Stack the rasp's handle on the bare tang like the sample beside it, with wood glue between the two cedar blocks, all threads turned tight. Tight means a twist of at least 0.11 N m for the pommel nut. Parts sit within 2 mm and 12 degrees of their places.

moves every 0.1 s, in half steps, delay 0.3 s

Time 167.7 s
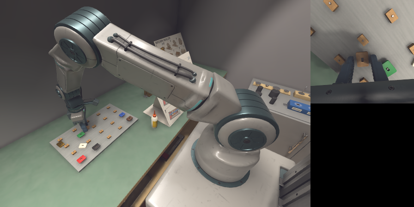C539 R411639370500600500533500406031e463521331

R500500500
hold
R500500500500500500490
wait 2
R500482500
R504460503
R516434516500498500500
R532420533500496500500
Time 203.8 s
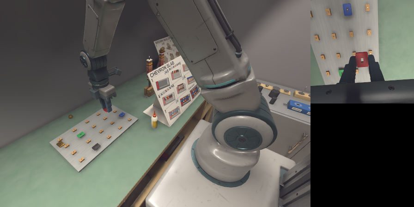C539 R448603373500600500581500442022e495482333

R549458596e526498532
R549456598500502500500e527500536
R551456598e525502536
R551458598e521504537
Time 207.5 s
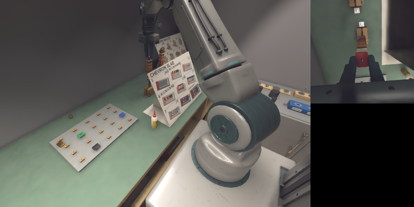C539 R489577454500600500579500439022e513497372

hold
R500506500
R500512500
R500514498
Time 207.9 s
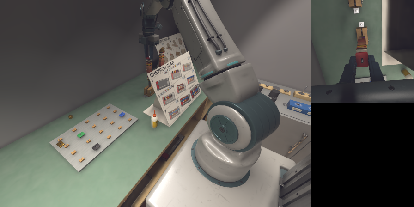C539 R489578454500600500579500439022e512497372

R500508498
R500504500
hold
hold
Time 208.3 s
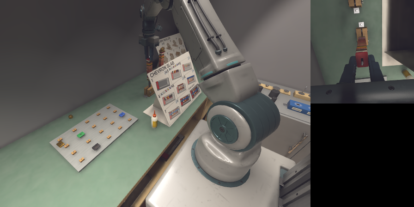C539 R489580454500600500579500439022e512497372

R500502500500500500510
R500502500500500500509
hold
hold
R500494500
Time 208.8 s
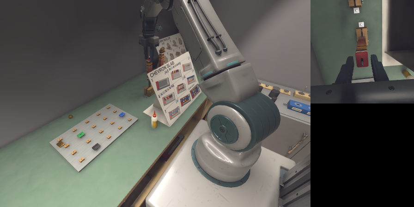C539 R489581454500600500579500439031e512497373

R500480500
R499462496
R494452485
R484456469
R472480443
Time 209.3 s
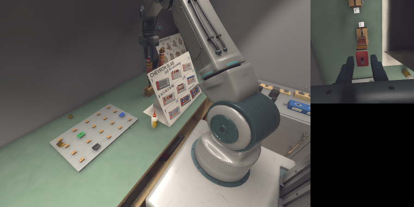C539 R489578454500600500579500439031e513496372

R461506422
R456528409
R455540407500498500500
R454546409e479476449
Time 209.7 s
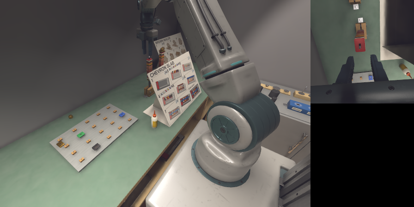C539 R486572448500600500579500439031e513491367

R455546407
R455544407
R454544409
R454544409498498500500
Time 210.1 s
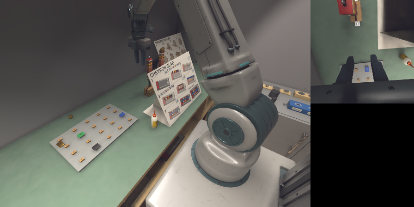C539 R476580427500600501580500440031e508483353

R453546406
R453546406
R454546409
R454544409e471500464
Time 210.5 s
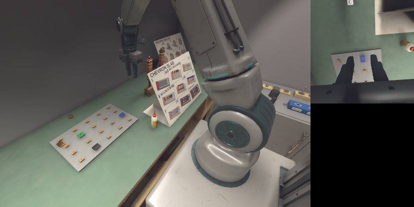C539 R468588410500600500580500440031e506481347

R455544407500498500500e467504463
R455544407e467506465
R454546409e466510467
R454546409e464514467
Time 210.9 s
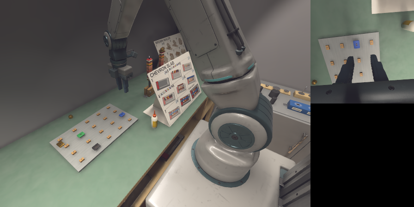C539 R458598389500600500581500441031e499481338

R453546406500498502500e463516464
R453544406
R454546409
R454546409
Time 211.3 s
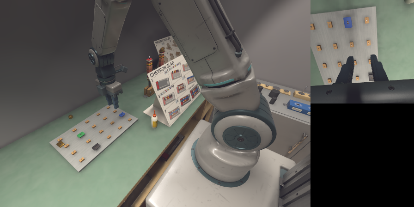C539 R448608370501600500581500441031e492484331

R458552411
R462560424500498500500
R472564443
R482556469
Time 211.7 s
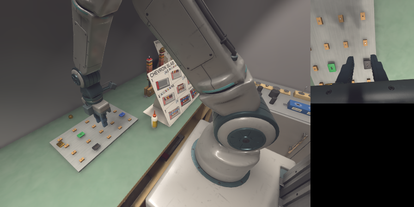C539 R439617351500600500581500442031e483489323

R494540487
hold
hold
R500498500
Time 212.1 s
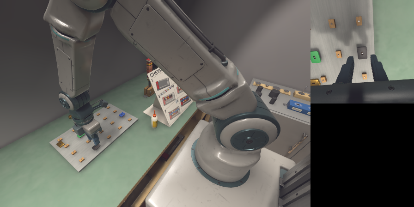C539 R434628341501600500582500443031e477495320

R500500500
R500504500
R500516502
R500526502500498500500
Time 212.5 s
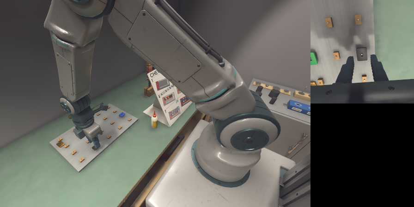C539 R434631340500600500582500443031e475497321

R500528500
R500522500
R500514500
R500510500
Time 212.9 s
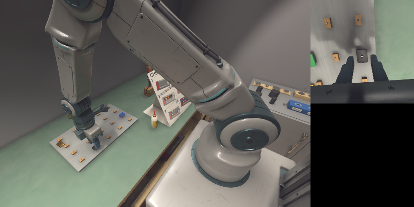C539 R434634341500600500582500443031e473500322

hold
hold
R500498500500500500484
hold
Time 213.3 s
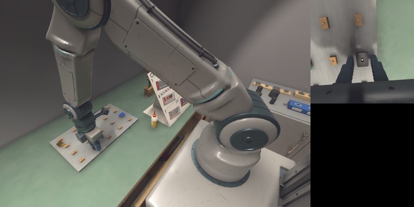C539 R434637341500600500582500443031e472501322

hold
hold
hold
R500500500500500500490
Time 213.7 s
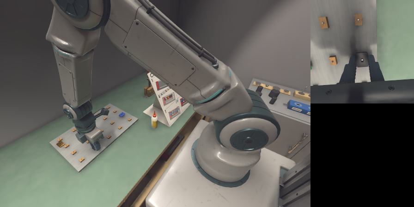C539 R434637340500600500582500443022e472501322

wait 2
R502482502e507488493
R503462505e518474490
R511438520e535458499
R521424539e547450511
R531424565e551450523
R539434580e550458533
R544444589498502500500e547468539
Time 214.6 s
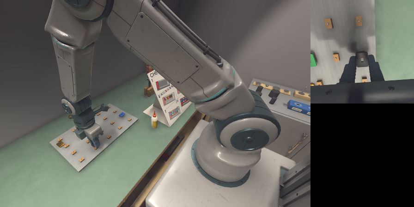C539 R435628343500600500582500443022e479494322

R543450593
R545452593500502500500
R545452593
R547452594
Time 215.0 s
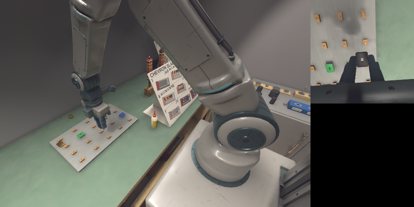C539 R443615359500600499582500443022e488486330

R547454596
R545454595500502500500
R545452593
R545452593502502500500
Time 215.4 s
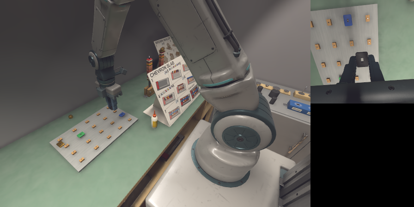C539 R452605379500600500582500442022e497483338

R545452593e523500525
R545454593
R545454593500502498500
R547454594
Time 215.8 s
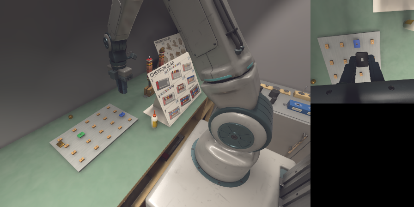C539 R462596398500600500581500441022e503481344

R545452593
R545452593
R545454593
R545454593502502500500
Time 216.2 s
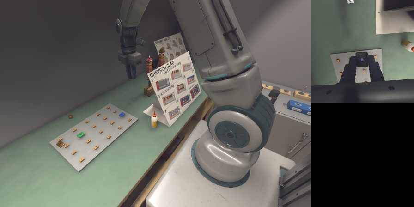C539 R471586417500600500580500441022e508483351

R544454591
R541460584
R536470574
R523490550
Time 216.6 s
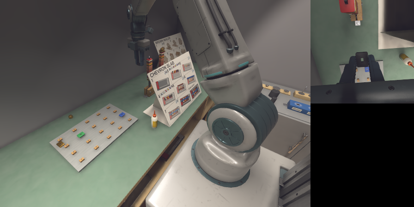C539 R480576436500600500580500440022e511488361

R512508526e495518520
R505512509
hold
hold
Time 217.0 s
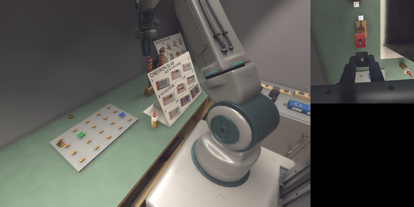C539 R486571449500600501580500440022e513492367

hold
R507502509
R514504518
R517508521
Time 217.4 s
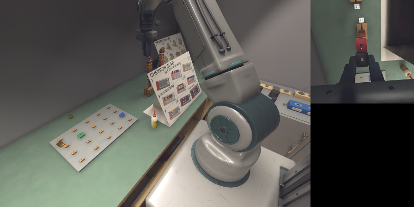C539 R486573450500600501580500440022e512493368

R512512516
R505512507
R502514502
R500518500
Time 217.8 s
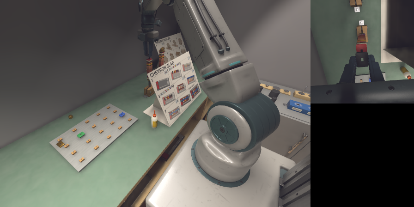C539 R489574453500600501580500440022e513495371

R500518500
R500512500
hold
hold
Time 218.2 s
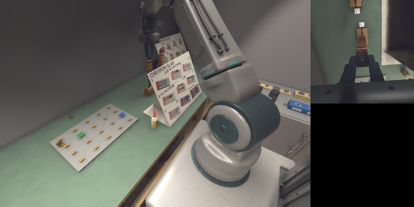C539 R489577454500600501580500440022e513496372

hold
R500504500
R500506500
R500508500
R500506500
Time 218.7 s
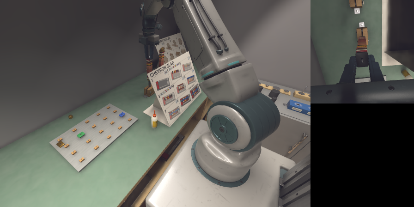C539 R489578454500600501580500440022e513496372

hold
hold
R500504500500500500510
R500504500500500500509
hold
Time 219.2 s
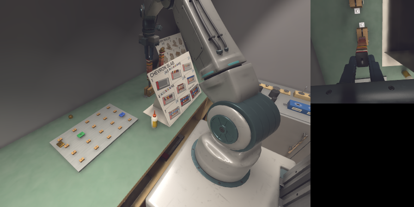C539 R489579454500600501580501440022e513497372

hold
R500488500
R500470500
R493458491500502500500
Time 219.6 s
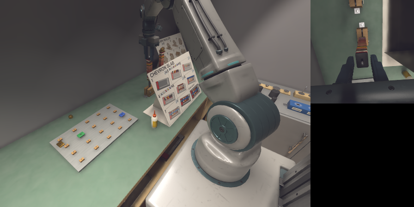C539 R489580454500600501580501440031e513497372

R481454477
R461470458498508500500
R442494439500516500500
R430522423500524500500
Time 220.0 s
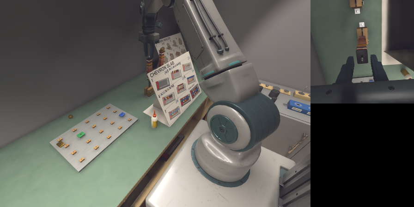C539 R489575454500600501579501439031e513495371

R427534419500528500500
R427540419500530500500e458488454
R426542421500530500500e456494453
R427544419500532500500e456496455
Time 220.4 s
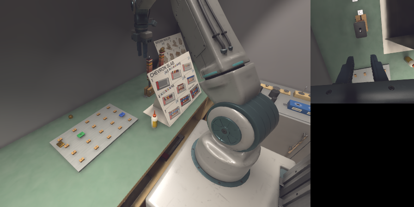C539 R477574440500600501571500430031e508489361

R429542419498532502500e459500458
R429542419498534502500e459502460
R427542419500534500500
R425542419500534500500
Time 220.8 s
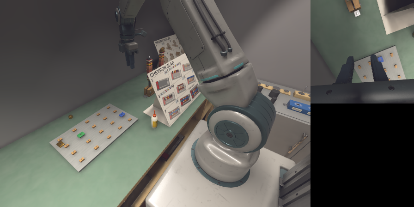C539 R464582426501600501557500417031e501488353

R427542419500534500500
R428542421500536500500
R426542421500536500500
R427544419500536500500
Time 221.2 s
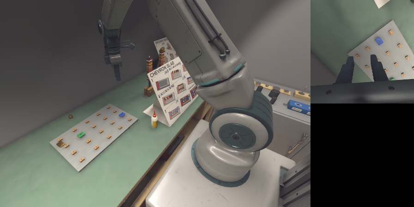C539 R447591407500600500532500405031e490490343

R427542419500536502500e452528453
R427542419500534502500e452532451
R426540421500534502500e454536453
R427542419500534500500e454538453
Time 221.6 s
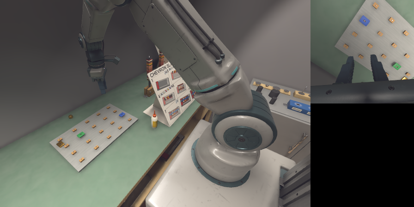C539 R434599392501600500510500401031e483493337

R426542421500534500500e456542453
R427542419500532502500e458544454
R427544419500532502500e460550454
R427542419500532502500e460552454
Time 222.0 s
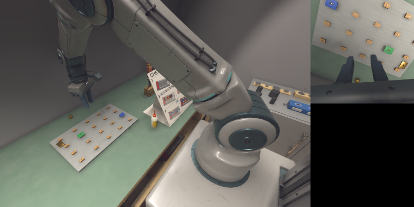C539 R418609374501600500483500401031e471503324

R427544419500530500500e462558456
R434550426500526500500e465562461
R442562435498524502500e466568469
R458562454498518502500
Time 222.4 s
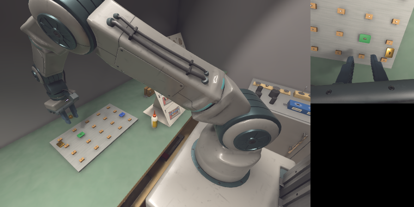C539 R403618357501600500461500408031e463513314

R477554477500510502500
R493536493
hold
hold
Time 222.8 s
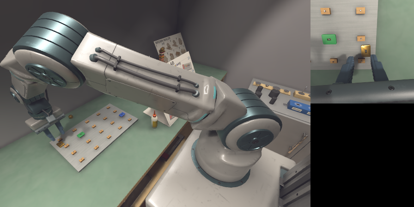C539 R392630345501600499447500415031e458526310

R500498500500500500500
hold
hold
R502514502
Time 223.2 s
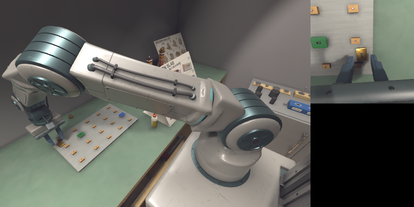C539 R392633345500600500447500415031e457527310

R502526502
R502530502
R500524500
R500516500
R500510500
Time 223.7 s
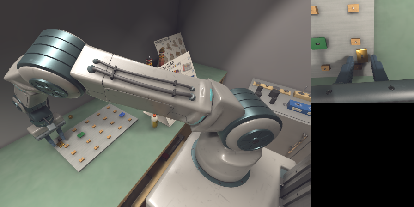C539 R392635345500600500447500415031e457529310

hold
hold
R500500500500500500484
hold
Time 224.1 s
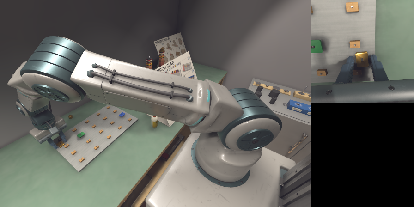C539 R392639345500600500447500415031e456531311

hold
hold
hold
hold
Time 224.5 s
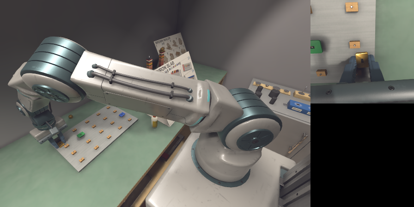C539 R392639345500600500447500415022e456531311

R502480502500500500490
R505460505500498500500
R517434521500494500500
R535424537500490500500
R552424560500482500500
R567436572500476500500
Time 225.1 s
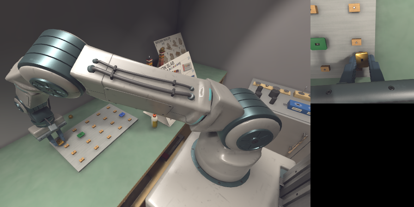C539 R393634346500600500448500415022e457528311

R574446579500470498500e537440540
R575452581500468498500e537446542
R575454581500468498500e540450546
R575454583500466500500e541452550
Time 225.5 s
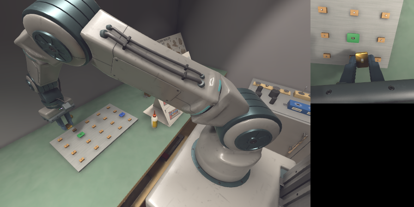C539 R405619360500600500463500407022e465511318

R575456581500466500500
R575456581500464498500
R575456581500464498500
R575454583500462498500
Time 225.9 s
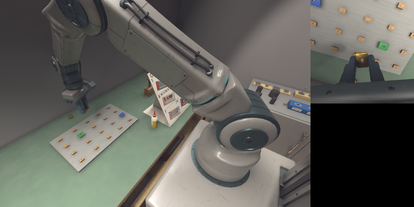C539 R421609377500600500486500401022e474501328

R575454581500462500500
R573454581500462500500
R573456581500464500500
R575456583500464498500e543484538
